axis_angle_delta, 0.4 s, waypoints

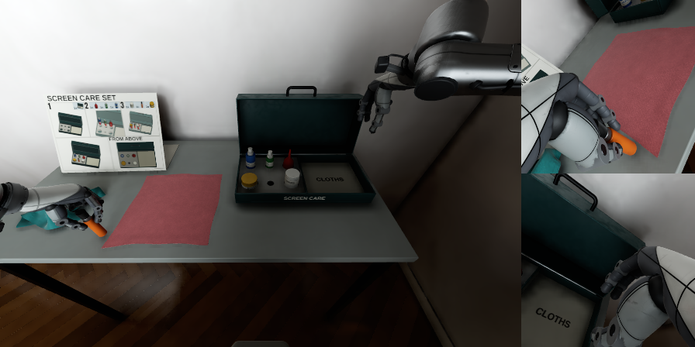R 621 -295 279, 0 0 -100, 100 -9 0, 49, tips 13 18 134, 26 83 135, 7 83 135, -11 43 71. L 437 465 80, 0 0 -100, -86 50 0, 15, tips 15 -32 134, 26 -61 135, 6 -63 135, -11 -47 60. Base. Head 0 42. Camera 137 1 524, 74 0 -67, 0 -100 0

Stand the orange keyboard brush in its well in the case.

right position: 0.0 0.0 0.0; rotation: 0.98 -0.18 0.04 0.1; gripper: 4.9; thumb: 0.0 -0.1 0.0; index: 0.0 -0.1 0.0; middle: 0.0 -0.1 0.0; ring: 0.0 0.1 0.0
left position: 8.7 -12.0 5.8; rotation: -0.01 -0.01 -1.00 12.8; gripper: 0.0; thumb: -0.2 -0.9 -0.2; index: -0.1 0.5 -0.2; middle: 0.0 0.5 -0.2; ring: 0.0 0.0 0.0
base: 0.0 0.0 0.0
head: 0.0 -0.2
